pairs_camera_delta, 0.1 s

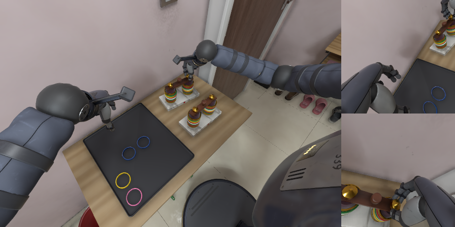R 88 -186 754, 3 57 82, -27 -79 56, 17, tips 15 29 124, 24 62 125, 7 61 125, -10 43 56, -22 42 51. L -185 11 479, 3 57 82, 27 79 -56, 64, tips 15 -7 124, 24 -86 126, 6 -86 126, -10 -40 66, -21 -38 59. Base. Camera 645, -3 -57 -82

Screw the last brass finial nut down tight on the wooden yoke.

R: position x=+0 y=+0 z=+0 rotation rx=-0.1 ry=-0.7 rz=-1.1 grip=-2 middle middle_x=-1 middle_y=+1 middle_z=+0 ring ring_x=+0 ring_y=+0 ring_z=+0 little little_x=+0 little_y=+0 little_z=+0 | L: position x=+0 y=+0 z=+0 grip=-1 thumb thumb_x=+0 thumb_y=+0 thumb_z=+0 index index_x=+0 index_y=+0 index_z=+0 middle middle_x=+0 middle_y=+0 middle_z=+0 ring ring_x=+0 ring_y=+0 ring_z=+0 little little_x=+1 little_y=+0 little_z=-1 | base forward=+0 left=+0 turn_left=+0.0
